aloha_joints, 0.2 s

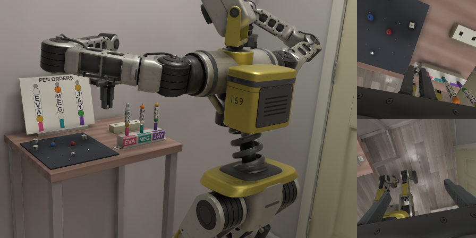R joints 110 72 -70 128 -59 115 -116, 278 -275 271, 0 0 -100, 0 -100 0, 110. L joints 100 53 -94 111 97 -91 67, 413 211 141, 1 0 -100, 14 -99 0, 12. Torso joints 378. Base. Camera -796 860 501, 75 -60 -28, -61 -79 6
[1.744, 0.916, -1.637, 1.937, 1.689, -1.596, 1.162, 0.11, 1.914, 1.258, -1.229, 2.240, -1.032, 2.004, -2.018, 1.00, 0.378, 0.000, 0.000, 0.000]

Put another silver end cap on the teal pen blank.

[1.785, 0.860, -1.606, 1.952, 1.742, -1.634, 1.387, 0.00, 1.914, 1.258, -1.229, 2.240, -1.033, 2.004, -2.019, 1.00, 0.378, 0.000, 0.000, 0.000]
